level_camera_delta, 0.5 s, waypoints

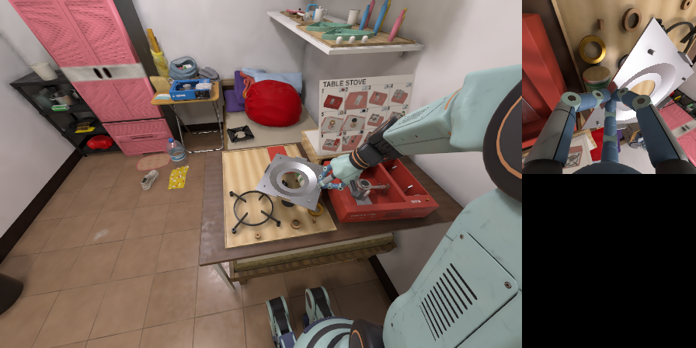R 216 477 381, -37 91 17, -82 -41 39, 0, tips 0 -6 143, 4 5 146, -4 5 145. Base. Camera 610, 0 74 67, 100 0 0

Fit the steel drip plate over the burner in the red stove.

R618490524501476500563t500538464i458473438m543473439 B500500500
